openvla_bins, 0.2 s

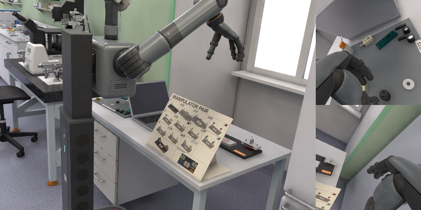R 249 -185 1217, -7 95 31, 95 -3 31, 96, tips 17 -13 122, 29 106 123, 6 107 125, -18 107 121. L -275 -77 2255, -8 95 31, -90 -20 39, 34, tips 17 -22 123, 26 -72 125, 6 -72 124, -13 -40 66. Base. Camera 715, 7 -95 -31

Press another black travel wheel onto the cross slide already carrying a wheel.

128 128 128 128 128 128 255 128 128 128 128 128 128 128 128 128 128 128 128 123 130 126 128 128 128 90 128 128 128 128 128 128 128 128 128 128 128 128 128 128 128
